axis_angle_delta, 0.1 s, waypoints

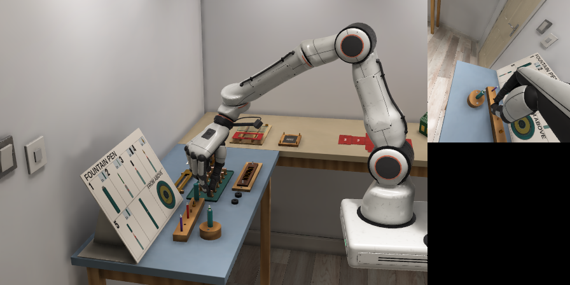R 604 -22 141, 5 2 -100, 63 78 4, 0, tips 22 51 176, 23 79 179, 9 64 89, -14 61 79, -31 59 72. Base. Camera 358 1523 863, 13 -93 -35, -99 -13 -3

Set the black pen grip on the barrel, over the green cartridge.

position: -1.2 5.8 -0.4; rotation: 0.02 0.07 1.00 12.0; thumb: 0.2 1.0 -0.3; index: 0.2 -1.1 -0.4; middle: 0.0 0.0 0.0; ring: 0.0 0.0 -0.1; little: 0.1 0.0 0.0
base: 0.0 0.1 0.0
